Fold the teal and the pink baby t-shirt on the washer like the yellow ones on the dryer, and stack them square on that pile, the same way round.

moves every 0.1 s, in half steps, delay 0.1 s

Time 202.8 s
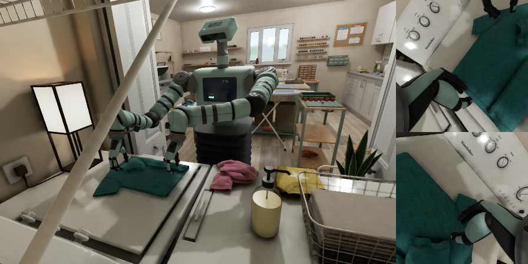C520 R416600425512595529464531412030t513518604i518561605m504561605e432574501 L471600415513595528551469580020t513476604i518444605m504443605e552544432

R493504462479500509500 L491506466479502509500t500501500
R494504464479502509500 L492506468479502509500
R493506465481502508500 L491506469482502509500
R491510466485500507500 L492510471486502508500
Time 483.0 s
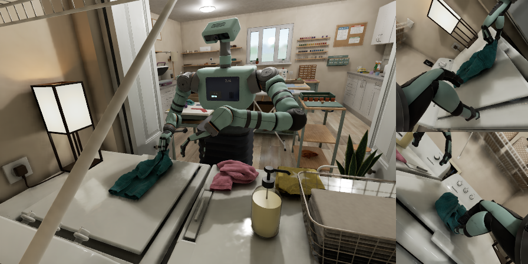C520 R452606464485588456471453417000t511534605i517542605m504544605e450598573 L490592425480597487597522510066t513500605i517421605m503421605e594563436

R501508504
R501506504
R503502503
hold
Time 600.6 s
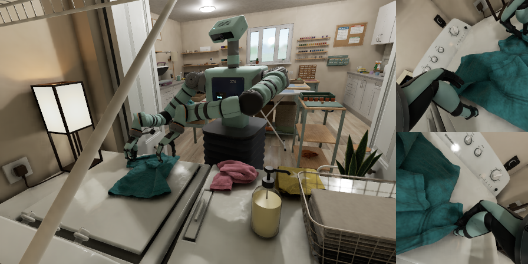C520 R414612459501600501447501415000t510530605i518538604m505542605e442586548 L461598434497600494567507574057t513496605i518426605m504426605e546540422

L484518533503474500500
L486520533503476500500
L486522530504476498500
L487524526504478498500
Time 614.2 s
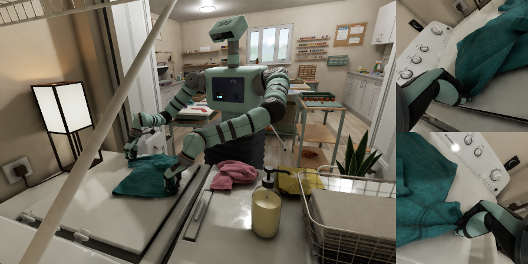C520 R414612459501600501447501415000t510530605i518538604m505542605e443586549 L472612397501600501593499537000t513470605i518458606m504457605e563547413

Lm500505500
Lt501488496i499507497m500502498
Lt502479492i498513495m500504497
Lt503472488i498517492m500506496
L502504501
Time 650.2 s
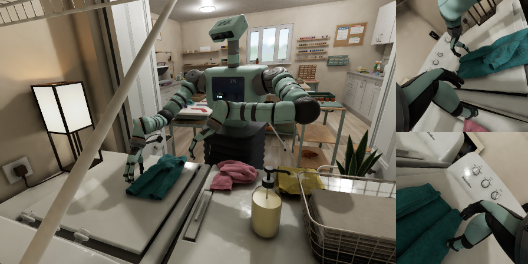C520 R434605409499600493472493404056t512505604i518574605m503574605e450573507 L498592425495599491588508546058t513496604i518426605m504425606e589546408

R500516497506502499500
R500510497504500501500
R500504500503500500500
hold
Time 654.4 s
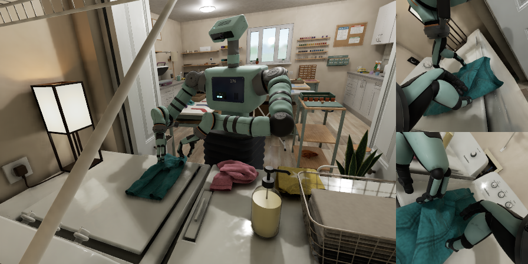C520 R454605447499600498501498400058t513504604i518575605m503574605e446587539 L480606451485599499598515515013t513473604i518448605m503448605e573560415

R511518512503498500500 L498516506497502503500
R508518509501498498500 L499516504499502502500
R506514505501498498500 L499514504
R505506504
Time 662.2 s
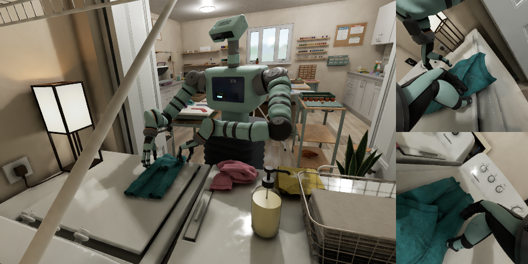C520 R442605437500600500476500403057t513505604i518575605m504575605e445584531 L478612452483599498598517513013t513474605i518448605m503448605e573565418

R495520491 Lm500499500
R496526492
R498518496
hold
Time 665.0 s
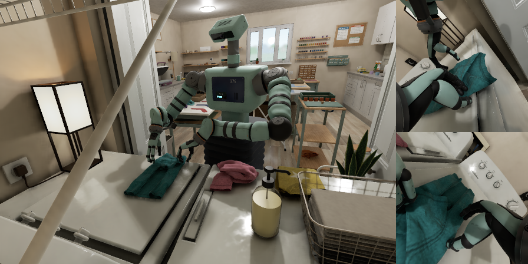C520 R446605450499600500472500404057t512505604i518574605m504575605e445587540 L478612452483599498598517513013t513474605i518448605m503448605e573565418

R506522515500500500500 Lm500499500
R505526509
R503516505
hold
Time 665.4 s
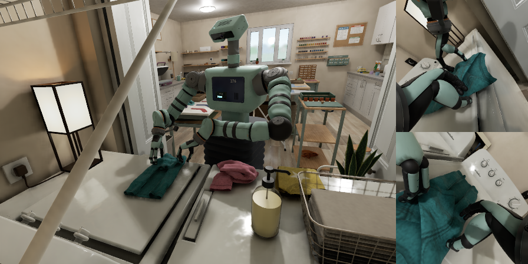C520 R447610453500600500472500404057t512505604i518574605m504575605e447589545 L478612452483599498598517513013t513473605i518448605m503448605e573565418

hold
R500498500
hold
R502500501
R502502501
R502502501 Lt500503500
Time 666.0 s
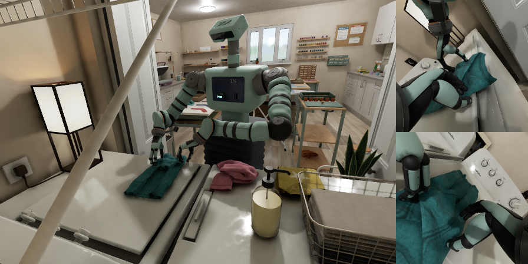C520 R447610453499600500472500404057t512505604i518574605m504575605e447589545 L478612452483599498598517513013t513473605i518448605m503448605e573565418

R502502501
R502504501
R502504501
R502504501i499500500
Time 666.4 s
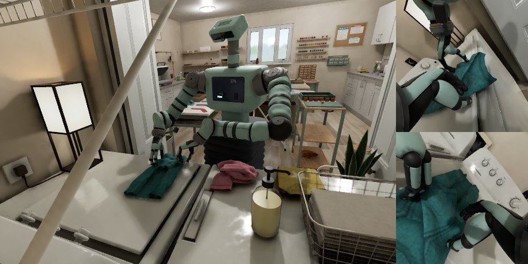C520 R447611453500600500472500404057t512505604i518574605m504575605e447589545 L478612452483599498598517513014t513474604i518448605m503448605e573565418

hold
Rt501500500
Rm499499500
Rm499499501
hold
R500502500t500503500i500496500m500497500 Lt500506501i500497500m500497500
R500494500t500506500i500494500m500495500 L503494500500498500500t500513501i500491500m500490500
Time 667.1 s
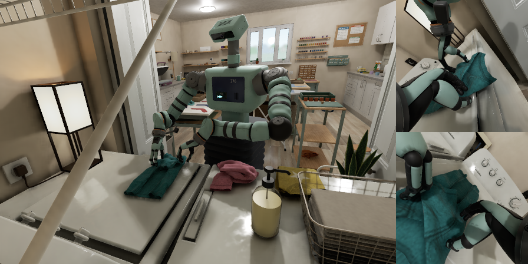C520 R447612453499600499472499404057t513505604i517574605m503574605e447590546 L479612452483599498598517513014t513474604i518448605m503447605e573565418

R500484503500498500500 L506484499500496500500t501521500i500486500m500485500
R500474503t500501500i500499500m501500500 L507474501501494498500t501520499i500488500
R502468504499496502500t500510500i500494500m500497500 L507468503501494498500t500507499
R505468507497494503500t501518498i500488499m500494499 L507466503503494500500t499499500m500498500
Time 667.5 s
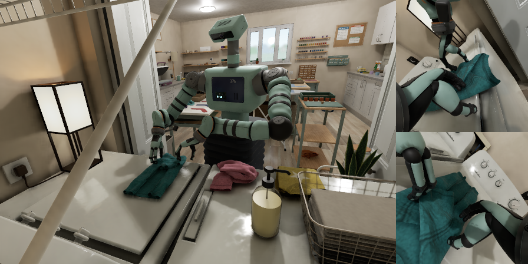C520 R447608453499600499473499404048t513509604i517570605m503571605e446589545 L479608451484599498597516516047t514493604i518434606m503433605e573565417

R504472508496494502500t502524495i500484498m500491498 L506470505503492500500t499496500
R504476508494490501500t500494500i500503500m501500500 L505478507500484500500t500497500
R504486508496490499500m500503501 L503486505497486500500
hold
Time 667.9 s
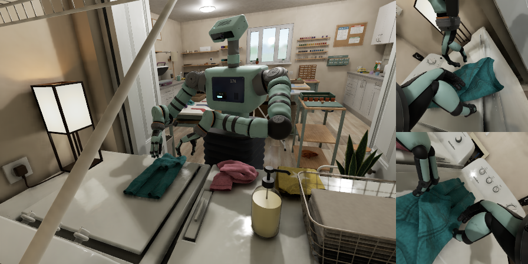C520 R447603454498600496480495402029t513522603i517561605m504565605e444587547 L480603452484599498596516525045t513490604i518433605m503432605e572564417

R502498501500500500500 L502498501
hold
hold
R505496507497498500500 L503496505499498502500
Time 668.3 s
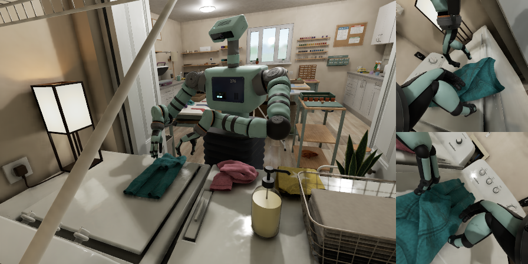C520 R447603454499600495480495402043t513511604i517567605m503567605e444587547 L480603452484599497595516526045t513490604i518433605m503432605e571564418

R507494516494496501500 L504494511499494502500
R507492523494496501500 L506494518497490503500
R507492529494494501500 L506494521498490506500
R509492530492492501500 L506494521498488506500
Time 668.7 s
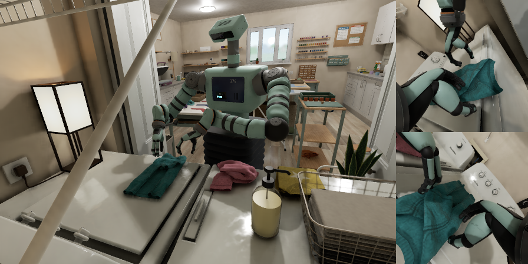C520 R448602458499600492483492402043t513511604i517567605m503567605e444587551 L481603455483598495594518530045t513490604i518433605m503432605e571566419

R512494530490492500500 L506494521496486505500
R512494530489492501500 L506494521496484505500
R512494530489490501500 L508494522497484507500
R510496532489490501500 L508496522497482507500
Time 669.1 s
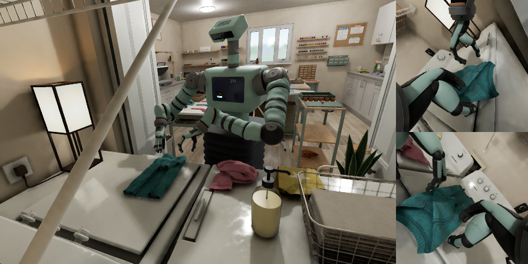C520 R450601464499599484490484402043t513511604i517567605m503567605e446588561 L481602459479597491589523540045t513490604i518433605m503432605e569572424

R512498530489490501500 L506496521495482506500
R513498526489490501500 L505496519495482506500e486528530
R511496524489490501500 L506498518497482507500
R511500519487490500500 L504502514497484507500
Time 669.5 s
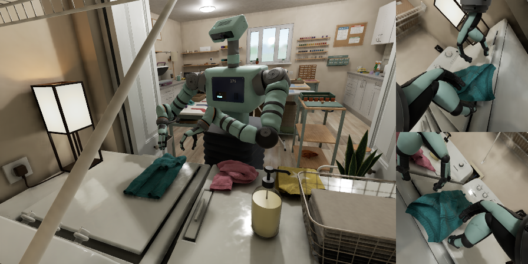C520 R452601470499597475497475403043t513511604i517567605m503567605e448587572 L482601463476596485581529551045t513490604i518433605m503432605e566579430

R510504516487490500500 L504506514495486506500
R509512515489492501500 L504512511494488508500
R508522512490492500500 L502520510494490508500
R508530509490492500500e527508524 L501528508495492506500
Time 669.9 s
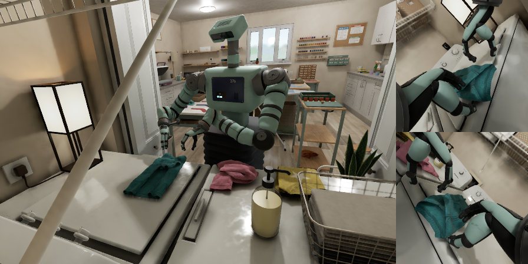C520 R453603473501594466504466406043t513511604i517567605m503567605e452587580 L482604466472594479574535558045t513490604i518433605m503432605e565585437

R507532508490494500500 L499530507495492506500
R506530505493496499500 L501528506496494505500
R507526503496496499500 L501524506496496505500e498502506
R506514502496496499500 L500514503
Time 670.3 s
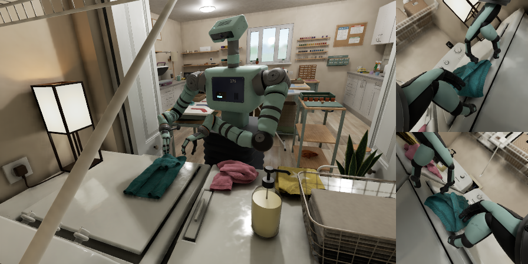C520 R454611475503592461508461408043t513511604i517567605m503567605e457588584 L482611467470592474569540560045t513490604i518433605m503432605e566588441

R504502501 L503504500499498502500
hold
hold
L502496501
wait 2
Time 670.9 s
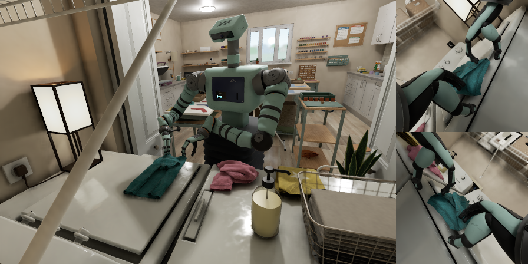C520 R455612475504591459509459409043t513511604i517567605m503567605e457588585 L482612467469591473568541561045t513490604i518433605m503432605e565588441

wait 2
Rt500504500i500497500m500496500 Lt500496500i500504500m500504500
Rt500505500i500495500m500495500 Lt500495500i500505500m500505500
Rt500505500m500495500 Lt500495500i500505500m500505500
Rt500504500i500496500m500495500 Lt500496500i500505500m500505500
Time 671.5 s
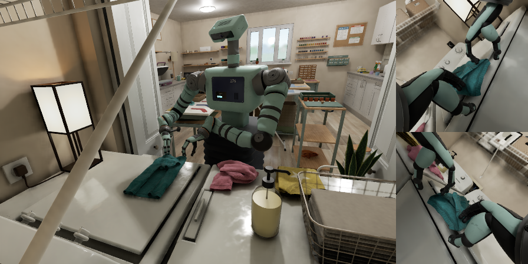C520 R455612475504591459509459409038t513514604i517565605m503565605e457588585 L482612467469591473568541561039t513487604i518436606m503435605e565588441

Rt500504500i500496500m500495500 Lt500496500i500506500m500505500
Rt500504500i500496500m500495500 Lt500496500i500506500m500505500
Rt500504500i500496500m500495500 Lt500496500i500506500m500505500
Rt500504500i500496500m500495500 Lt500496500i500506500m500505500
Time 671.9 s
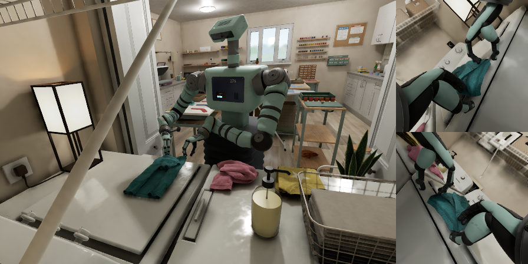C520 R455612475504591459509459409028t513518604i517559605m503559605e457588585 L482612467469591473568541561028t513482604i518442606m503441605e565588441

Rt500504500i500496500m500495500 Lt500496500i500506500m500505500
Rt500504500i500496500m500495500 Lt500496500i500506500m500505500
Rt500504500i500496500m500495500 Lt500496500i500506500m500505500
Rt500504500i500496500m500495500 Lt500496500i500506500m500505500
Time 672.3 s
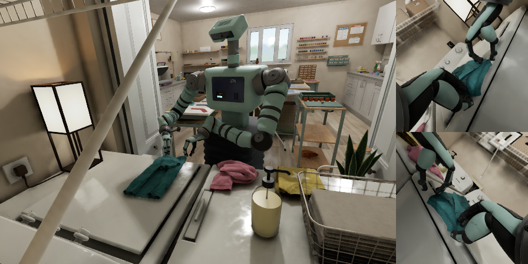C520 R455612475504591459509459409018t513523604i517555605m503553605e457588585 L482612467469591473568541561017t513478604i518449606m503447605e565588441

Rt500504500i500496500m500494500 Lt499496500i500507500m500505500
Rt499504500i500496500m500494500 Lt499495500m500505500
Rt499504500i500496500m500494499 Lt500495500m500505500
Rt500504500i500496500m500494499 Lt500495500m500505500
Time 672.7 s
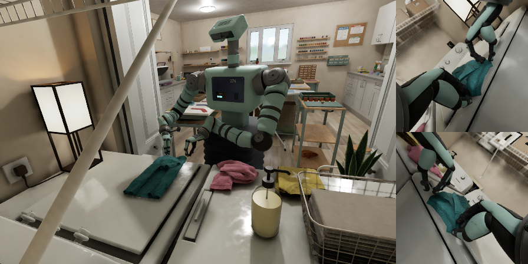C520 R455612475504591459509459409008t513527604i517550605m503546606e457588585 L482612467469591473568541561006t513473604i518457606m503454605e565588441

Rt500505500i500496500m500494500 Lt500495500
Rt500505500i500495500 Lt500495500
R504496498t500505500i500495500m500497500 Lt500495500
R505496497t500505500i500495499 L501496498t500496499i500503499m500501499
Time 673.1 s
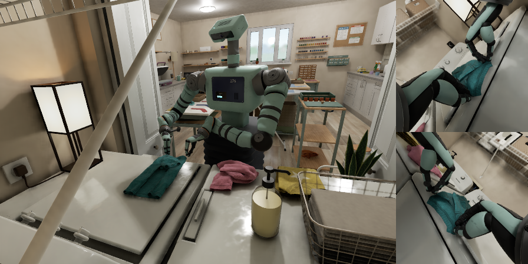C520 R455612475504591459509459409000t513532605i517545605m503540606e457588585 L482612467469591473568541561000t513468605i518458606m503458605e565588441

R504496495t500506500i500494499 L498496496t501489496i499508497m500504498
R502494494t500507499 L498496496t501491496i499507497m500503498
R502494494t500507498i500496499m500497499 L498496496t501497499i500503499m500501500
R505496494t501516494i499490496m501495497 L498496496i500503499
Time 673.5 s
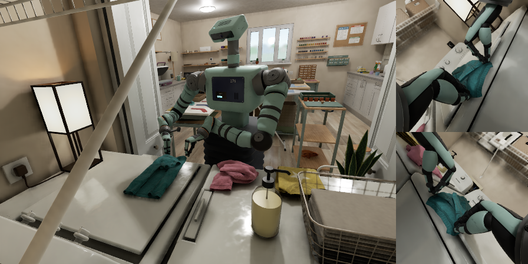C520 R455612474504591459509459409000t512534606i518542605m503539606e457588584 L481612466469591473568541561000t512465604i518458605m503460604e565587441

R505496494t503525490i498485493m501492495 L498494496t501497499
R504494495t503529487i497482491m501491494 L498494496t501496498i499505498m500502499
R504494495 L498496496t502487495i498511496m501505498
R502494494m500492495 L498496496t503478490i498516492m501508496
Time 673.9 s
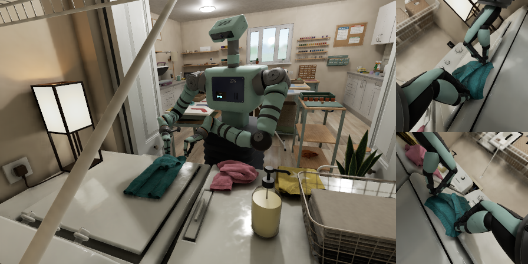C520 R455611472504591459509459409000t512538605i518541605m505538605e457589583 L480611465469591473568541561000t512466604i518459605m503460605e564587441

R503496493t504525488 L500494497t504477489i498517492
R505494494 L500494497t504478489
R504494495 L498494496i498516492
R504494495 L497496497m501507496
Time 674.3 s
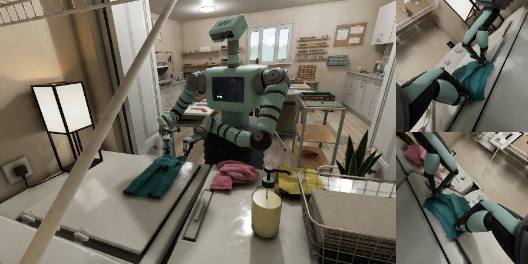C520 R455611471504591459509459409000t511539604i518540605m503538605e456590581 L479611464470591473568541561000t511462603i518461604m503462604e564586440

R504496495 L498496499
L501496498
hold
Lt504480490
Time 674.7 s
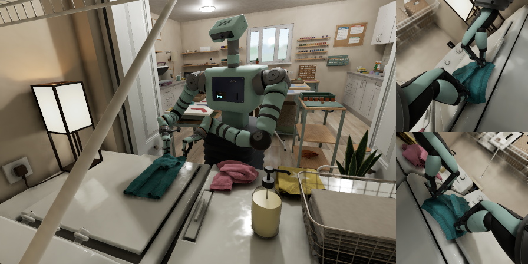C520 R456611470504591459509459409000t511539604i518540605m503538605e456590580 L478611464469591473568541561000t512462603i518461604m504461605e563586440

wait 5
R503496500
hold
hold
hold
Rt504521490i497487493m501495496 Lt504483492i498512494m500506497
Rt503505497i499500499m500505500 Lt502497498i499499500m499496500
Rt502487500i499514501m500513501 Lt501512501i500486501m499484501
Rt502484501i500516501m500517501 Lt500517501i501483500m499483500
Rt500482500i501515500m500513500 Lm499486500
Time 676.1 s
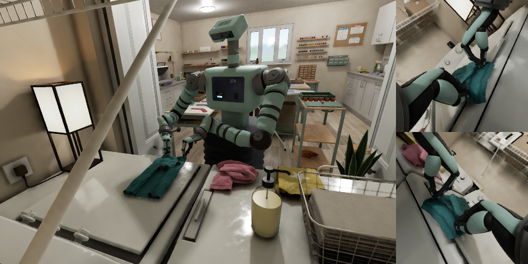C520 R456611470504591459509459409000t512538604i519545606m503543605e456590580 L478611464469591473568541561000t512464603i518456606m504456605e563586440

Rt500488500i499508500m500510500 Li500491500m499492500
hold
Rt500497500
hold
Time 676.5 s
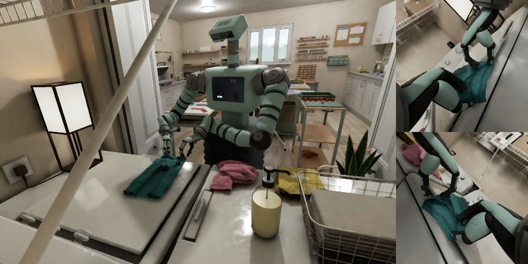C520 R456611470504591459509459409024t513521604i518558606m503558605e456590580 L478611464469591473568541561025t512479604i518442605m503442605e563586440

hold
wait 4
R501488498503500503500 L501488498503500497500
R503480497506500502500 L501480498504500495500
R502476494507500501500 L501476496504500495500e494492495
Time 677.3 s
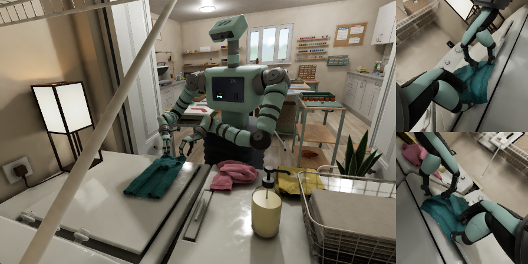C520 R455609470503592461509461409026t513520604i517558606m503559605e456590580 L478609464471592474569539561026t512480604i518441605m503441605e563586440

R501474493507500501500 L501474493505500494500
R500478487512500502500 L500480490508500493500
R500486484513500503500 L500486487509500492500
R498490480514500501500 L497490482509500489500
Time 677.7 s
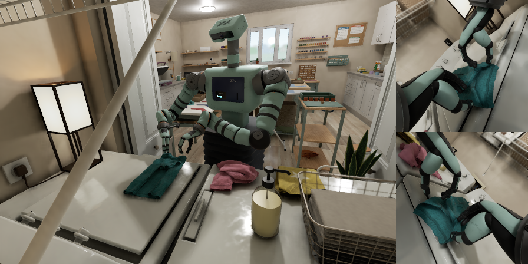C520 R455605467503595468509468406026t513520604i517558606m503559605e451588575 L478606462475594478571533563026t512480604i518441605m503441605e562584439

R496492476516500503500 L495492478510500488500
R493494471516500503500 L493492474513500487500
R492494468517500501500 L493494471513500487500
R491494470517500501500 L493496471510500488500e491480482
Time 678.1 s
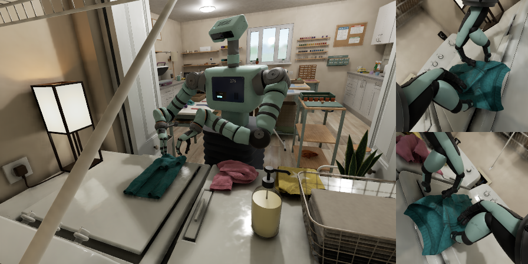C520 R453605462502598479510479403026t513520604i517558606m503559605e445586565 L476604457485598487573520565026t512480604i518441605m503441605e561582437

R493494471516500503500 L493496471510500488500
R496496476516500503500 L493496477510500488500
R497498482514500501500 L495498483509500489500
R497506487510500500500e498498470 L499506489508500493500
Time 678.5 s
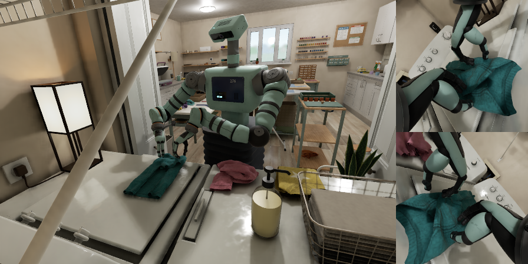C520 R451605456501600492510492401026t513520604i517559606m503559605e440583554 L474605451495600494575508566026t512480604i518441605m503441605e559579435

R499514492507500501500 L499516492505500497500
R502518494506500502500 L501520493504500495500
R502518494504500501500 L501518496
L501510498501500498500
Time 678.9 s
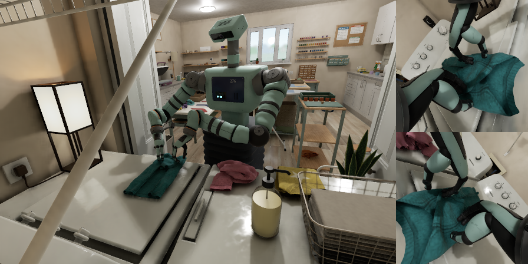C520 R451609455500600498510498401026t513520604i517559606m503559605e440583549 L474609449499600499575502566026t512480604i518441605m503441605e559578434

R503500500502500501500
L503496500
hold
hold
hold
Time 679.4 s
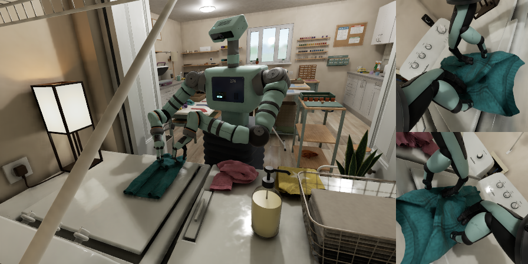C520 R450610454500600499510499401026t513520604i517559606m503559605e440583548 L473609449499600499575501566026t512480604i518441605m503441605e559578434

R502498501
hold
R503500500 L503498500
R503500500
R503500500
L503498503
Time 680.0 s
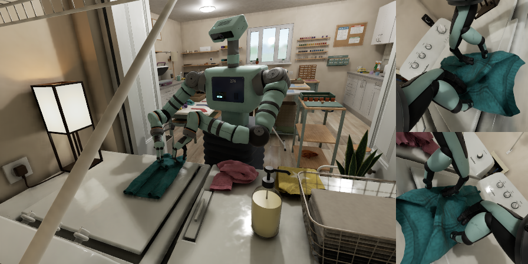C520 R450610454500600499510499401026t513520604i517558606m503559605e440583549 L473610449499600499575501566026t512480604i518441605m503441605e559578434

R503500503
R503500503 L503498500
R503500500 L503498500
R503500500
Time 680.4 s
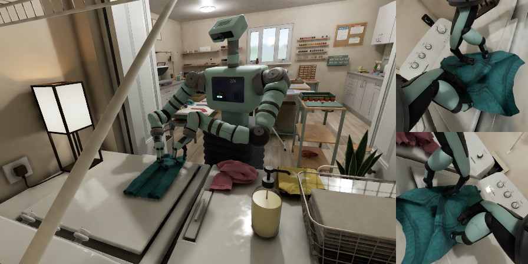C520 R450611454500600499510499401026t513520604i517559606m503559605e440583549 L474610449499600499575501566026t512480604i518441605m503441605e559578434

hold
Ri501500500
Rm501500500
L503498500
Ri500501499
R503498497 L501500498
R501500493 L501500496
R500500490 L500500490
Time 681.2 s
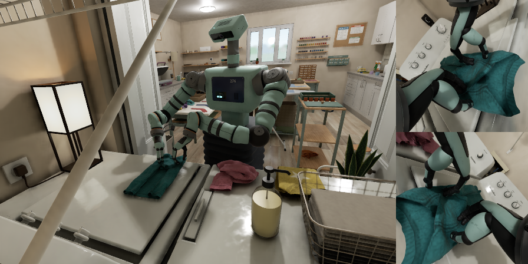C520 R450611454500600499510499401026t513520604i518559605m504559605e441583549 L473610449499600499575501566026t512480604i518441605m503441605e559578434

R500498490 L499500489
R499498489m499501500 L499498489
R499500489i500500501 L500498490
R500500490 L500500490
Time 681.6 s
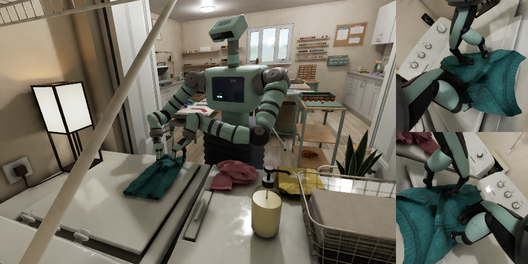C520 R450611452500600499510499401026t513520604i518559605m504558605e441583546 L473611447499600499575501566026t512480604i518441605m503441605e559578434

R500498490m500502501 L499500489m501500500
R499500489i500501501 L499500489
R499500489 L499500489
R499500489i500502500 L499502489
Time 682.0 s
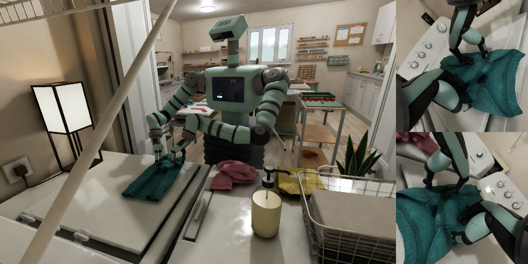C520 R449611449500600499510499401026t513520604i518558605m503559605e441583544 L472611444499600499575501566026t512480604i518441605m504441605e559577433

R499500489 L499502489
R499500489 L499500489i499499500
R499500489 L499500489
R497500487 L499500489m499499501
